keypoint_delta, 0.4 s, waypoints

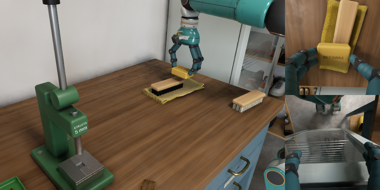R 570 130 1076, 0 100 0, -71 0 -70, 126, tips 0 -75 146, 12 74 147, -12 74 147. L 159 316 826, -1 100 0, -70 -1 72, 66, tips 0 44 145, 12 -39 146, -12 -39 146. Camera 1293, 1 46 89, 100 -3 0

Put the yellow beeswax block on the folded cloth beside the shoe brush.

R501500500499500500499499500 L534541550519499496485499507t500491499i500508499m500508499
